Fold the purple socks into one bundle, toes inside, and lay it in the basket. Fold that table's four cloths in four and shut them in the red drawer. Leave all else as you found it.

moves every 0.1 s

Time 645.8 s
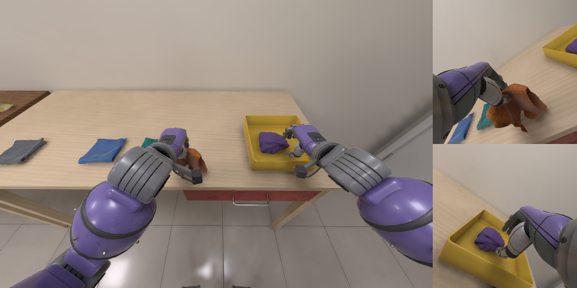C548 R560591330500590544501456590044t515517624i521576625m504576625r488577622e609576232 L475586322501595532498532405003t515462624i521445626m504445625r487450622e426600251 E500548

L501483508490500500500
L500489505493500500500
L500495502
hold
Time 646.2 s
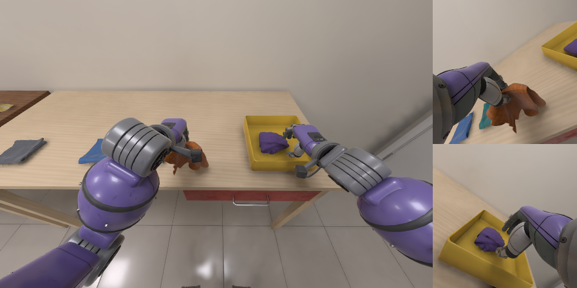C548 R560591330500590544501456590044t515517624i521576625m504576625r488577622e609576232 L475582323501597524498524403003t515462624i521445626m504445625r487450622e431597261 E500548

L500500500
hold
hold
hold
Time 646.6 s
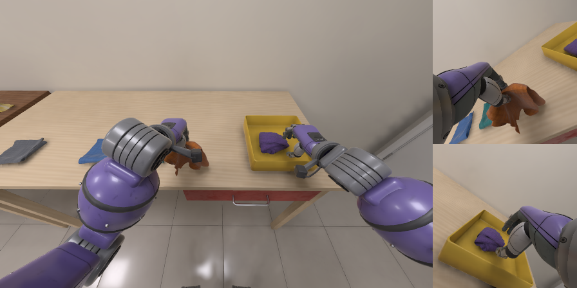C548 R560591330500590544501456590044t515517624i521576625m504576625r488577622e609576232 L475582323501597524498524403003t515462624i521445626m504445625r487450622e431597261 E500548

hold
hold
hold
hold
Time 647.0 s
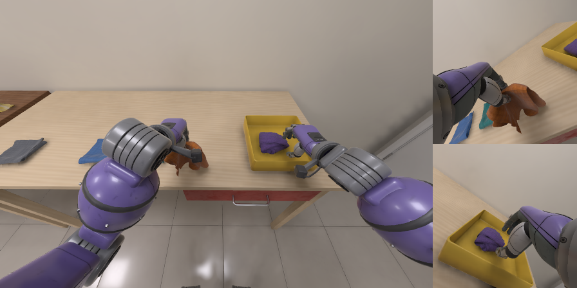C548 R560591330500590544501456590044t515517624i521576625m504576625r488577622e609576232 L475582323501597524498524403003t515462624i521445626m504445625r487450622e431597261 E500548

hold
hold
hold
hold
